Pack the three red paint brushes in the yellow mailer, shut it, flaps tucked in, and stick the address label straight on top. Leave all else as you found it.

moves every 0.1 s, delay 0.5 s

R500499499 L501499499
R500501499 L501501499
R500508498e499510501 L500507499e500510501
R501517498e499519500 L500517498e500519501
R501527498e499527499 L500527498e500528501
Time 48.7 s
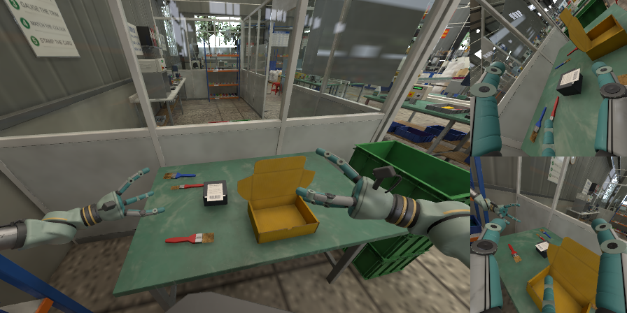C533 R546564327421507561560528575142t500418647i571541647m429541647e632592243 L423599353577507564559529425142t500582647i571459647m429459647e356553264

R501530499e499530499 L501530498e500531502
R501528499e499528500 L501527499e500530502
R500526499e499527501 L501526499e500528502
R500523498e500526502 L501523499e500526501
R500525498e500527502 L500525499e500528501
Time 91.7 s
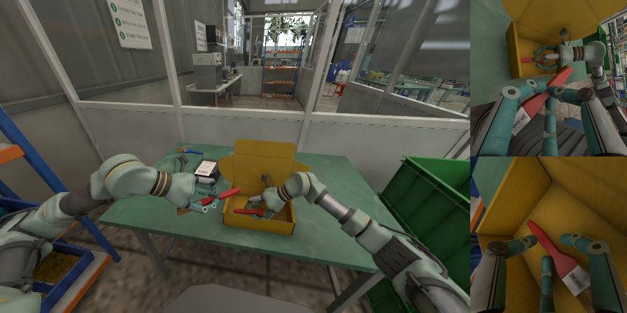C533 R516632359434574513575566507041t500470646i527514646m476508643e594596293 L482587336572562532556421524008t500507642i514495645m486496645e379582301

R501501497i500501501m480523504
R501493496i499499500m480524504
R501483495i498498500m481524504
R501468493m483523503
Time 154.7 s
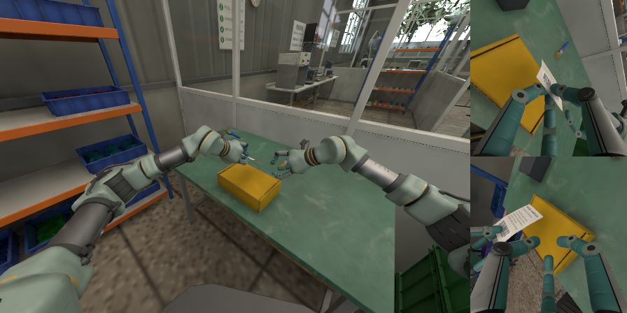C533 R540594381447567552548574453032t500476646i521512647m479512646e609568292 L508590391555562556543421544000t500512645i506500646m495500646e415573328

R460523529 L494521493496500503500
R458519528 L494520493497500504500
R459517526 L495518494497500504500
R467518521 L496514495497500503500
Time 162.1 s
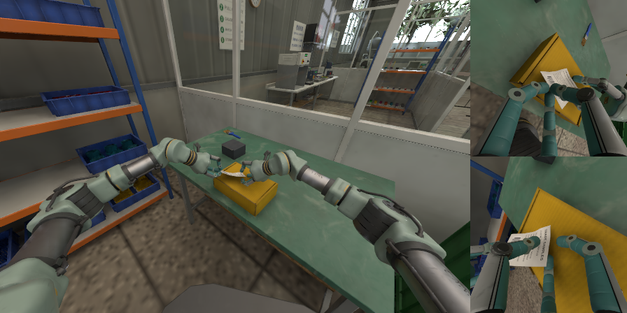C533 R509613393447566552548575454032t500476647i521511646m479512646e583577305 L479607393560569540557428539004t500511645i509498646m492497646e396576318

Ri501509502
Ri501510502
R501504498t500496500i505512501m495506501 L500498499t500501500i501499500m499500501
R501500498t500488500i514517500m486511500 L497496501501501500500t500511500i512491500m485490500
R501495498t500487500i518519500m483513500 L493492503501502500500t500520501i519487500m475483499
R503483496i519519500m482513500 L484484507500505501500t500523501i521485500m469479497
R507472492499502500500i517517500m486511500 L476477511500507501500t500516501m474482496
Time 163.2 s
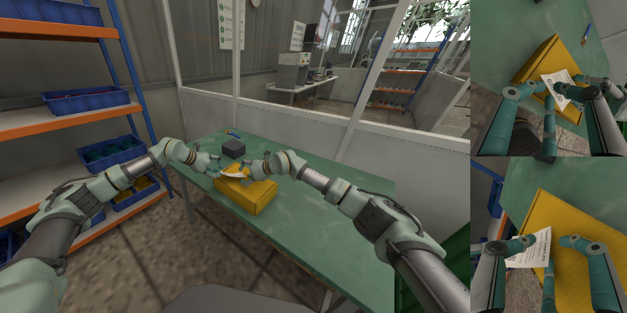C533 R509613393447566552548575454043t500468647i523514645m475515646e583577305 L479606393560569540557428539017t500518645i514494646m485494647e396576318

R537474449500516501500i493491500 L491489503m506503503
R533478454500515501500 Lm508505503
R526483464500512500500 Lm509505502
R518488474500508500500 Lm508505501
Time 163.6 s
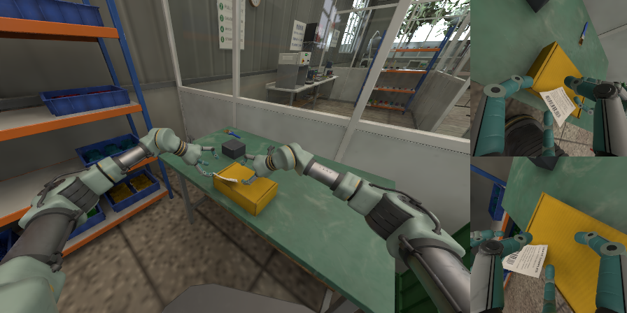C533 R513604388450567554546574451075t500462647i542531646m460525646e590572303 L470599397563569535561428534069t500537647i532481646m455473643e395570318

R510492485 Lm507505501
Lm505504501
Lm504503501
hold
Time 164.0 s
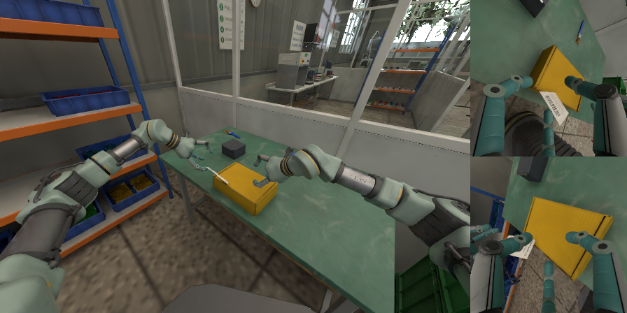C533 R525595373459567563536575444061t500462647i534520647m467520646e605568295 L465594399565569531562428530066t500538647i533481646m459475645e395567319

R501499499 Lm501501500
hold
L500498498
Lm499499499
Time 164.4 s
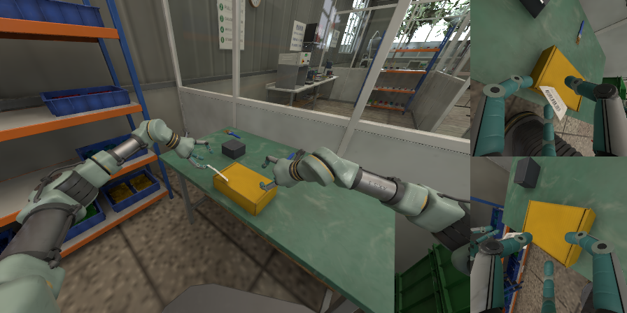C533 R529592366464567565532575442061t500462647i533519647m467520646e610566292 L465594399565569531562428530060t500538647i533481646m467481647e395567319

R502499499 Lm498499499
hold
Lm498499500
hold
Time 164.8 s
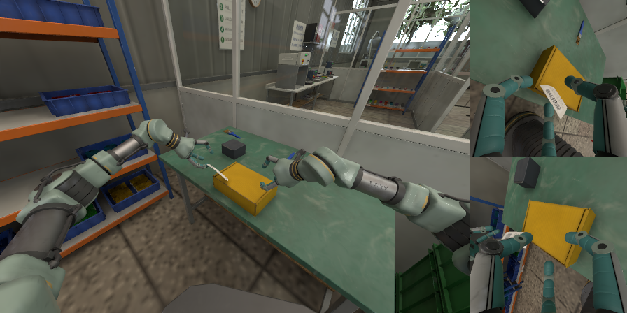C533 R529592366464567565532575442061t500462647i533519647m467520646e610565292 L465594399565569531562428530058t500538647i533481646m469482647e395567319

Lm499499500
hold
hold
L501497499t500492500i493504500
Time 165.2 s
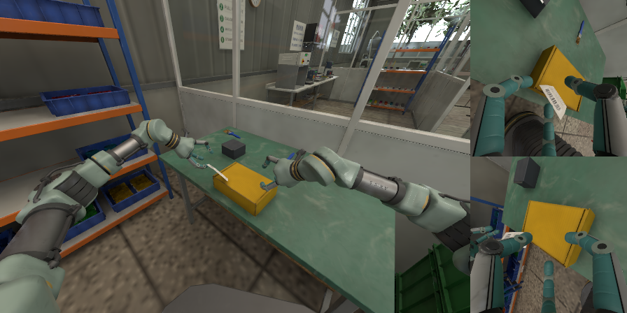C533 R530592366464567565532575442061t500462647i533519647m467520646e610565292 L465594399565569531562428530059t500538647i533481646m468482646e395567319

L502495499t500488500i490506500
L504491499t500488500i490506500
L506487499t500488500i490506500
L508483499t500499500i498501500m501501500
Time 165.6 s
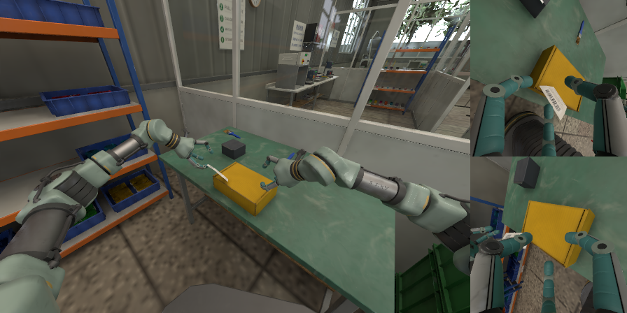C533 R530592366464567565532575442061t500462647i533519647m467520646e610565292 L465594399565569531562428530060t500538647i533481646m467481646e395567319

L511481498501500500500t500499498i497502498m506504499
L516482494503499501500t500495496i492504495m513508496
L521487490506499501500t500488494i485508492m519511493
L525493485509498502500t500487495i486508493m517510494
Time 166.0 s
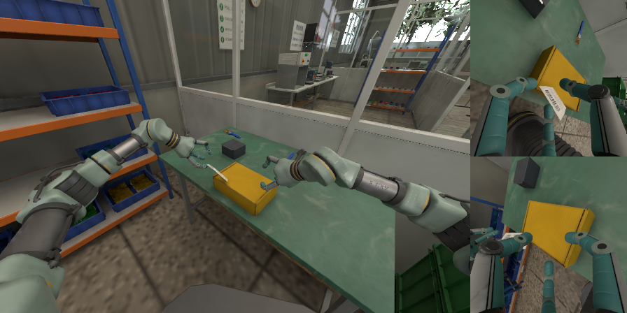C533 R530592366464567565532575442061t500462647i533519647m467520646e610566292 L465594399565569531562428530049t500529647i526485646m467481646e395567319

L527500482511497502500t500491497i490506495
L529504480512497502500t500494499i494504498m506503499
L530506479512497502500t500495500i496503500m504502500
L530507478512497502500t500495500i496503500m504502500
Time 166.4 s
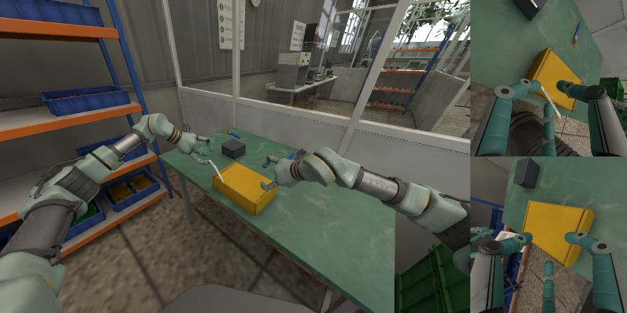C533 R530592366464567565532575442061t500462647i533519647m467520646e610565292 L468588399565569532562428530034t500522645i518489644m472484645e396564320

L530507478512497502500t500499502i501500503m498498503
L529506479511497502500t500510505i511494507m494496507
L526505481510497501500m493496507
L521503485508498501500m494497505
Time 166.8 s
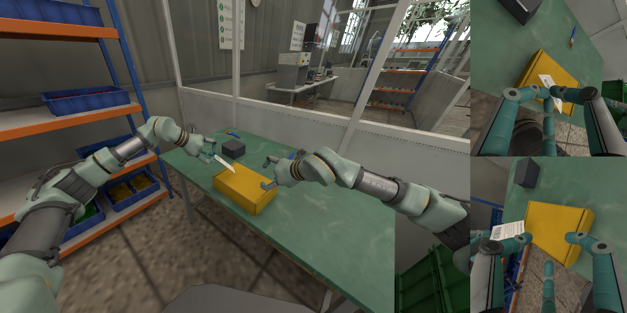C533 R530592366464567565532575442061t500462647i533519647m467520646e610565292 L476587395562567541563426524003t500509640i505497638m488494640e395566319

L514502489m497499503
L508500494503499500500
hold
L502499498501500500500m501500500
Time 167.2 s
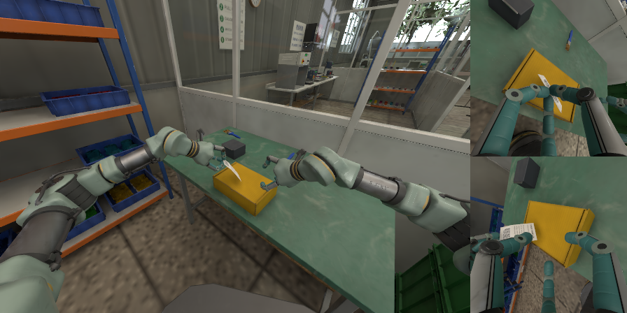C533 R530592366464567565532575442061t500462647i533519647m467520646e610566292 L485590389559562552564425516006t500511644i507495642m488493643e395570318

Lm502501499
Lm502501498
Lm502501498
hold
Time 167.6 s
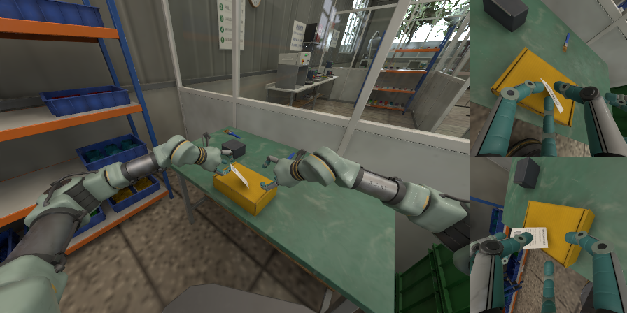C533 R530592366464567565532575442061t500462647i533519647m467520646e610566292 L491591385557559557565425512022t500518647i515491646m482490649e396572319

Lm501500499
hold
hold
hold
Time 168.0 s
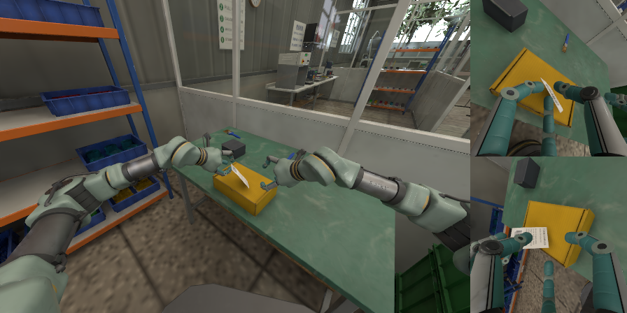C533 R530592366464567565532575442061t500462647i533519647m467520646e610566292 L491591385557558558565425512021t500518647i515491646m483490648e397572319

hold
hold
hold
R501500500500499500500t500508500i493496500m507496500 L500497499m500501500
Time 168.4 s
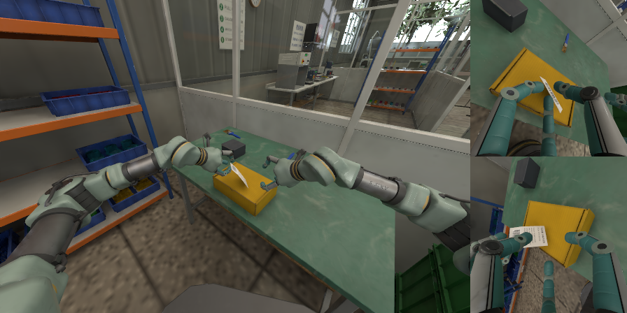C533 R530592366464567565532575442061t500462647i533519647m467520646e610566292 L491591385557558558565425512020t500518647i515491646m485491647e397572319

R502501502500498500500t500512500i489494500m510494500 L500495499
R503504506500495500500t500512500i489494500m510494500 L501490500m499500500
R505506509500492500500t500502499i497498499m502499499 L502486500
R507508513500489500500t500507498i491495497m508495498 L505483501499499499500
